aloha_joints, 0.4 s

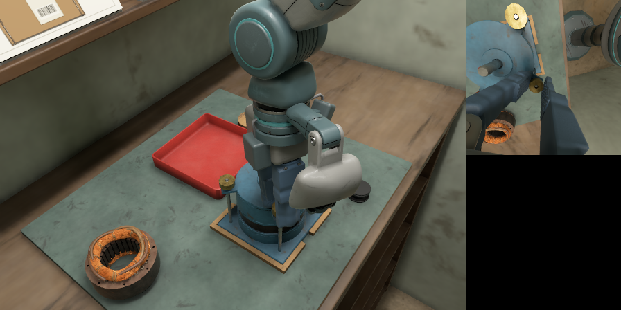R joints 23 28 113 5 46 -66, 464 -168 122, -8 11 -99, -62 77 13, 24. Torso joints 248. Camera 412 180 545, 25 -71 -66, -96 -28 -6
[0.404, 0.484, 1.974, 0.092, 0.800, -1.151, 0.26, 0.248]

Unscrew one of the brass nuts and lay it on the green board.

[0.359, 0.487, 1.967, -0.074, 0.813, -1.890, 0.00, 0.248]
